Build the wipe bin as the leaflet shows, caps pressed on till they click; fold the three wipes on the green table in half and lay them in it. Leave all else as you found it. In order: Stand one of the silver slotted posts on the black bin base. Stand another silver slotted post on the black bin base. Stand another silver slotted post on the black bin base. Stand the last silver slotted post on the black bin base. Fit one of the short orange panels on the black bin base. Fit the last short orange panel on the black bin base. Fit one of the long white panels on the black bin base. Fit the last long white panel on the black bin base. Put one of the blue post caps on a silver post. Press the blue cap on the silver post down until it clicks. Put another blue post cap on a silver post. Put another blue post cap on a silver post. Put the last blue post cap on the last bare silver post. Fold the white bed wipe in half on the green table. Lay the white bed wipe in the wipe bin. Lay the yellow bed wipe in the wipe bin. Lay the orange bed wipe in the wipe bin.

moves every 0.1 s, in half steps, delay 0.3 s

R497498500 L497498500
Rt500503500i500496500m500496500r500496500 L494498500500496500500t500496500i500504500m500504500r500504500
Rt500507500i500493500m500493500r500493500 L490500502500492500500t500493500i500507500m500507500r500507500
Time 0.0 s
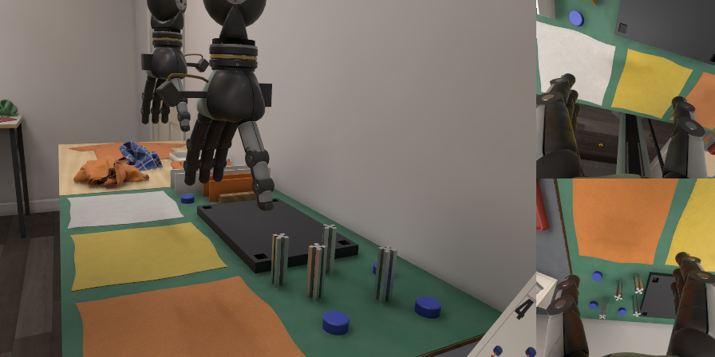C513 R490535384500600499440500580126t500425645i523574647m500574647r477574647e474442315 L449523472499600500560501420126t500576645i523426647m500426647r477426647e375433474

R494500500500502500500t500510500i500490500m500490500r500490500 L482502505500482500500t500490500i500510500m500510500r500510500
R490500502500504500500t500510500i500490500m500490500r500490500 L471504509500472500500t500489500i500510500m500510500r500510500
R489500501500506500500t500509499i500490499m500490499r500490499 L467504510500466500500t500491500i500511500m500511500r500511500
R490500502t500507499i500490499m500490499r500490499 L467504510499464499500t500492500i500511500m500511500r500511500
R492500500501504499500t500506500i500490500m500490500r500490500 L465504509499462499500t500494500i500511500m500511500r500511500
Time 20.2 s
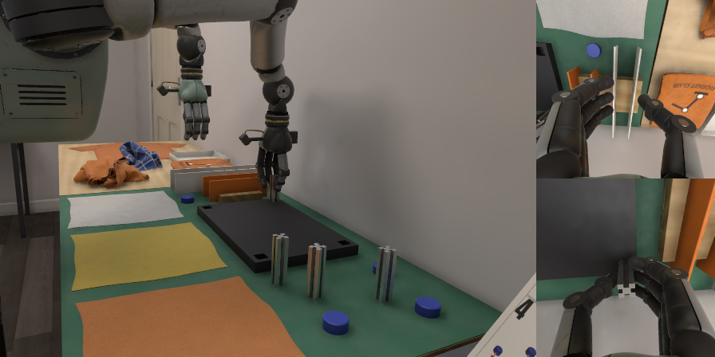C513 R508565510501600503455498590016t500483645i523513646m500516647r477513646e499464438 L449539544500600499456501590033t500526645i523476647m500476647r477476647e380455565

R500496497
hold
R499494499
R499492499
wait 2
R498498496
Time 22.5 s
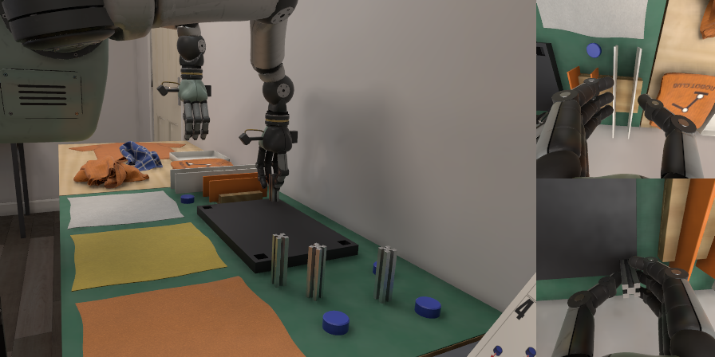C513 R508565509501600502456498590013t500488645i523513646m500519648r477513646e499464438 L449539544500600499456501590033t500526645i523476647m500476647r477476647e380455565

R498504496
R498506496
R498510496
R498510496
R497512497
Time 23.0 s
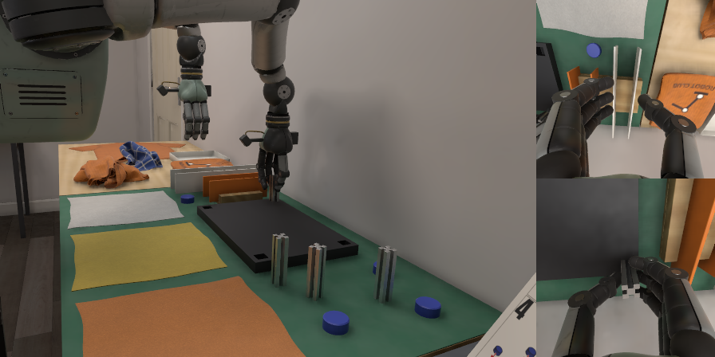C513 R509566509501600503456498590013t500488645i523513646m500519648r477513646e500465437 L449539544500600499456501590033t500526645i523476647m500476647r477476647e380455565

hold
hold
R498506496
R498502496
R498500496
R498498496
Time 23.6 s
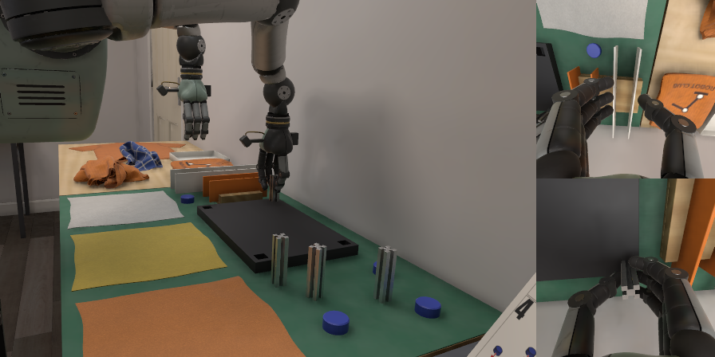C513 R509566509501600503456498590013t500489645i523513646m500519647r477513646e500465437 L449539544500600500456501590033t500526645i523476647m500476647r477476647e380455565

R498496496
R497494497
hold
hold
hold
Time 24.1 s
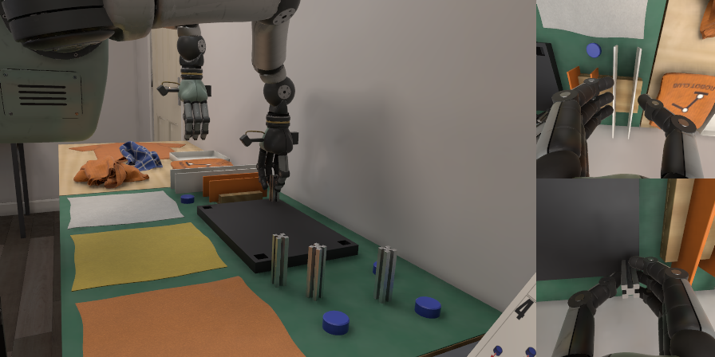C513 R509565509501600503456498590013t500488645i523513646m500519647r477513646e500465437 L449539544500600499456501590033t500526645i523476647m500476647r477476647e380455565

R501494496
R500492494
R498494496
hold
hold
R500500497
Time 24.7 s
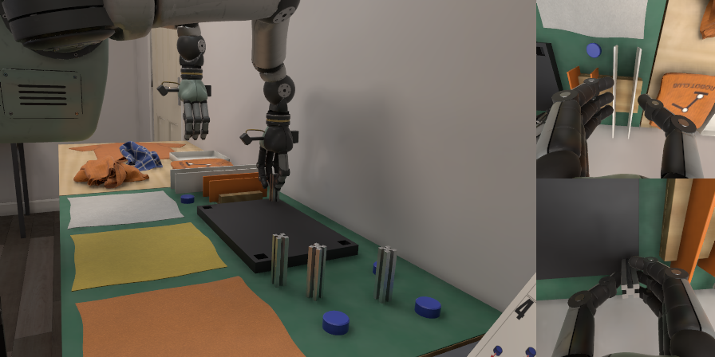C513 R509565509501600503455498590013t500488645i523513646m500519647r477513646e500464437 L449539544500600499456501590033t500526645i523476647m500476647r477476647e380455565

R500504497
R498504496
R498504496
hold
hold
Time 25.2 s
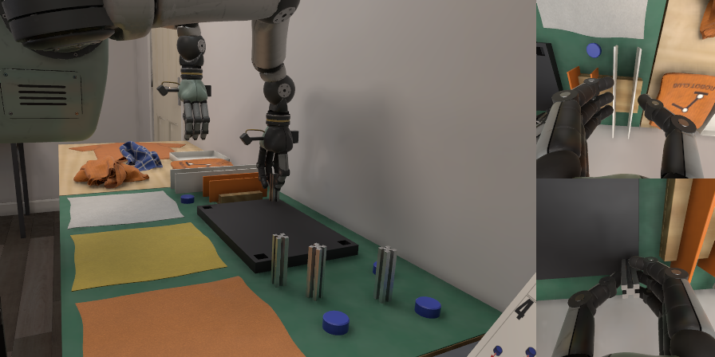C513 R509565509501600503456498590013t500488645i523513646m500519647r477513646e500464437 L449539544500600499456501590033t500526645i523476647m500476647r477476647e380455565

hold
Rt500508497m500488496
Rt500501500m500499500
Rt500499500i500501500m500501500r500501500
hold
Rt500499500i500502500r500502500
Rt500499500i500502500m500500499r500502500
Rt500494499i500505500m500504499r500505500
Rt500487499i500509500m500507499r500509500
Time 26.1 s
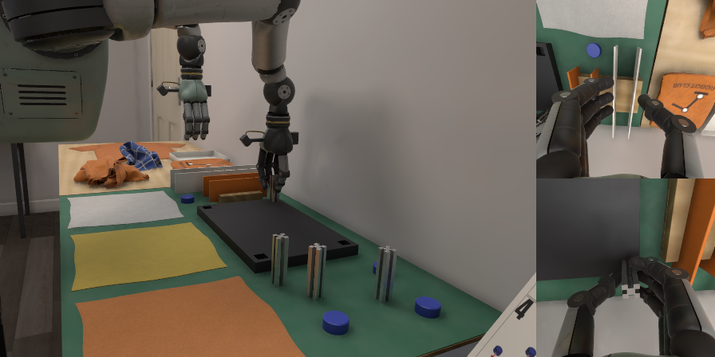C513 R509566508501600503456498590017t500487646i523514646m500522648r477514646e500465437 L449539544500600499456501590033t500526645i523476647m500476647r477476647e380455565

Rt500486499i500511500m500510499r500511500
Rt500487499i500512500m500510499r500512500
Rt500488500i500512500m500510500r500512500
Rt500492500i500508500m500506500r500508500
Ri500503500m500502500r500503500
Rm500499500
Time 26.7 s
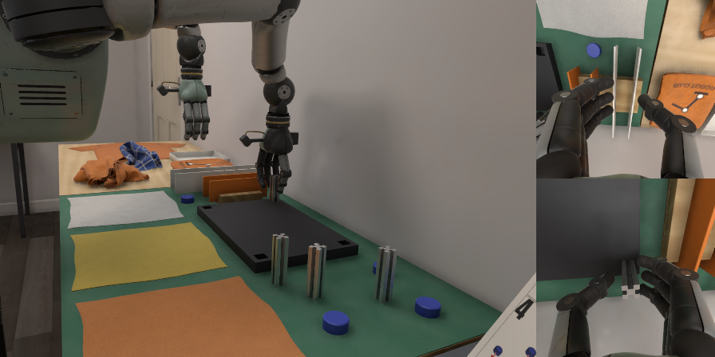C513 R509566508501600502455498590039t500474645i523526646m500531646r477526646e500465437 L449539544500600499456501590033t500526645i523476647m500476647r477476647e380455565

Rm500498500
Rm500497500
Rm500497500
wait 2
R499488499
R499472499
R497446497e491464498
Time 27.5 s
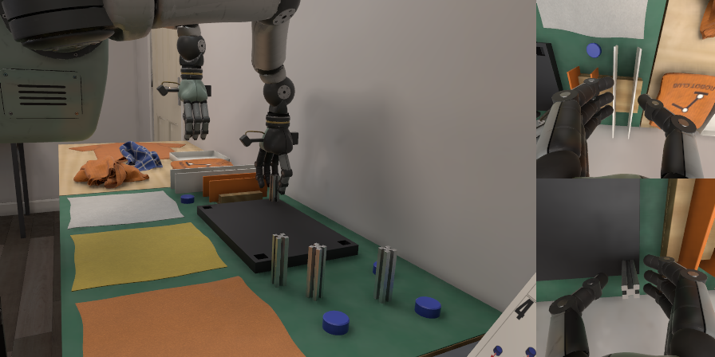C513 R509566509501600503455498590049t500466645i523533646m500533646r477533646e500465437 L449539544500600499456501590033t500526645i523476647m500476647r477476647e380455565

R498428493
R499432472
R499448448500502500500
R499470429
R500490419499502501500
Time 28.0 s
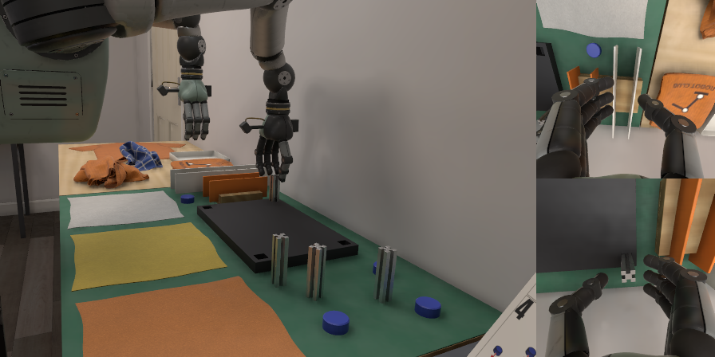C513 R509556509501600503456498590049t500466645i523533646m500533647r477533646e499458436 L449539544500600499456501590033t500526645i523476647m500476647r477476647e380455565

R497498417
R497500417499502501500e534486436
R497498417
R497498417
R499500415500502500500
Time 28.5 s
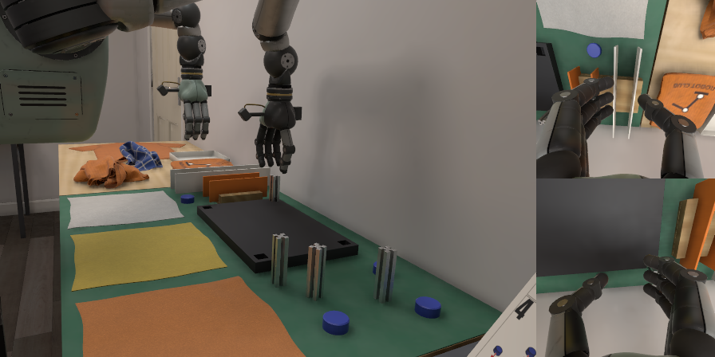C513 R508549491501600503457498590049t500466645i523533646m500533647r477533646e510451419 L449539544500600499456501590033t500526645i523476647m500476647r477476647e380455565

R499500415
R499498415497502500500e515492433
R499498415e511490434
R497498417e511494431
R499500418499502501500e508498432
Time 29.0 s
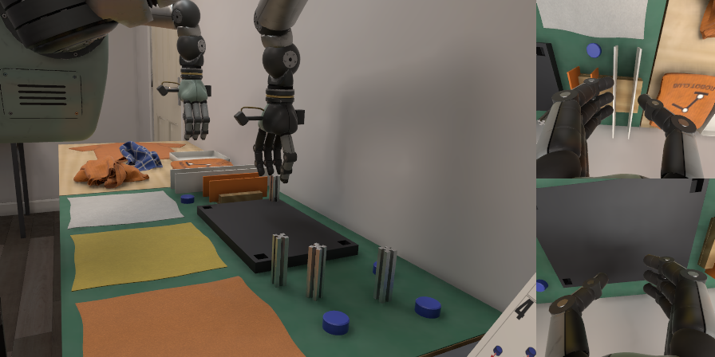C513 R508549468501600503458498591049t500466645i523533646m500533647r477533646e518448399 L449539544500600499456501590033t500526645i523476647m500476647r477476647e380455565

R499500415
R500500416
R500498416500502500500
R497500417
R497500417497502500500
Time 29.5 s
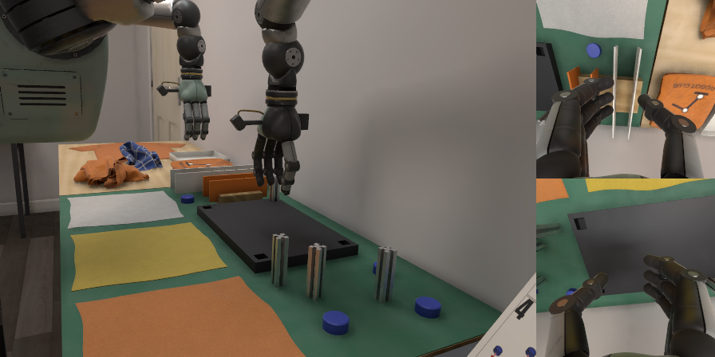C513 R508549446500600501460499591049t500466645i523533646m500533647r477533646e520446378 L449539544500600499456501590033t500526645i523476647m500476647r477476647e380455565

R499500418497502500500e486502426
R499500418e480504420
R499502418e479514419
R499520429500502500500e484526434
R500542443
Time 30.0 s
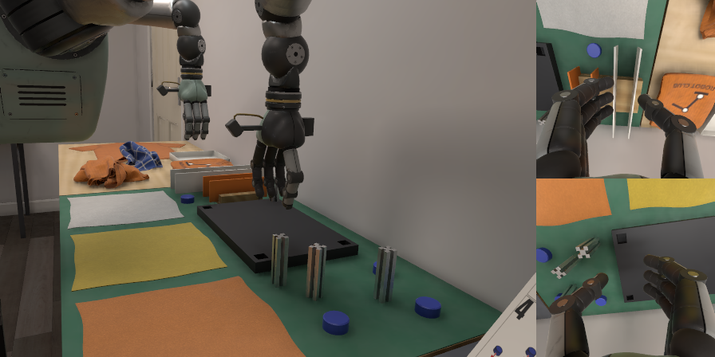C513 R508549424500600501461499592049t500466645i523533646m500533647r477533646e519448356 L449539544500600499456501590033t500526645i523476647m500476647r477476647e380455565

R500564467
R499572489
R499556499
R499532501499500499500
R499514499
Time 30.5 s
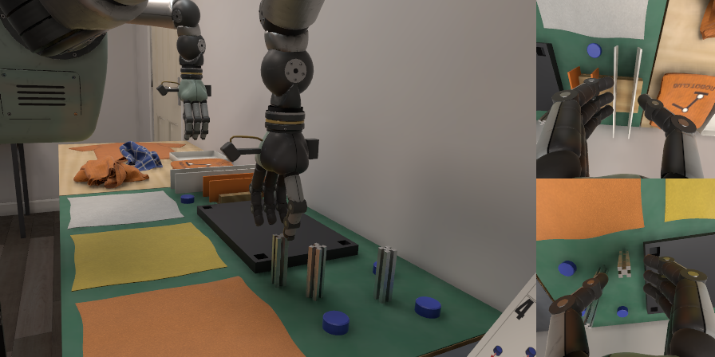C513 R507558407500600501462499592049t500466645i523533646m500533646r477533646e516456340 L449539543500600500456501590033t500526645i523476647m500476647r477476647e380455565

R497504497
hold
hold
hold
hold
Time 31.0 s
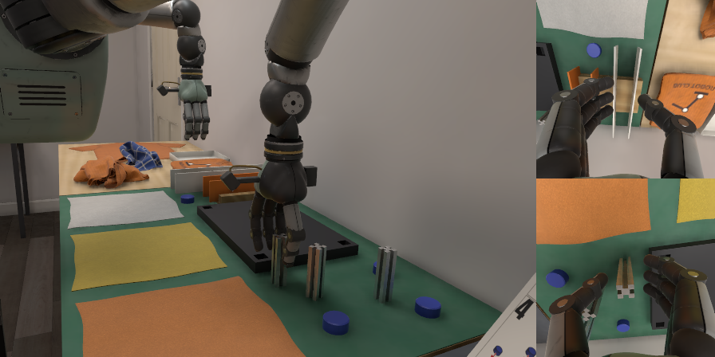C513 R507567407500600500462500592049t500466645i523533646m500533646r477533646e518461343 L449539544500600500456501590033t500526645i523476647m500476647r477476647e380455565

R499500501
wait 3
R499498499t500503500i500497500m500497500r500497500
Rt500507500i500493500m500493500r500493500
Rt500510500i500490500m500490500r500490500
Rt500512500i500489500m500489500r500489500
Rt500512500i500488500m500488500r500488500
